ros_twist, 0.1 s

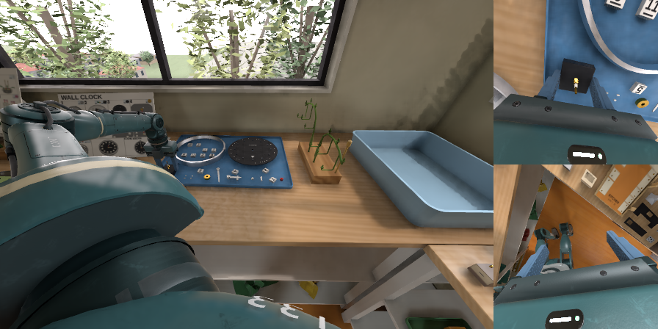R 349 -312 404, 0 0 -100, 0 -100 0, 110. L 253 700 28, 0 0 -100, 68 -73 0, 55. Base. Head 45 38. Camera 90 61 489, 56 56 -62, 71 -71 0

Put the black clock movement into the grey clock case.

right_twist: {linear: {x: 0.000, y: 0.000, z: 0.000}, angular: {x: 0.00, y: 0.00, z: 0.00}}
right_gripper: {position: 0.110}
left_twist: {linear: {x: 0.000, y: 0.001, z: 0.112}, angular: {x: 0.00, y: 0.00, z: 0.00}}
left_gripper: {position: 0.043}
cmd_vel: {linear: {x: 0.000, y: 0.000}, angular: {z: 0.00}}
head: {pan: 0.00, tilt: 0.00}
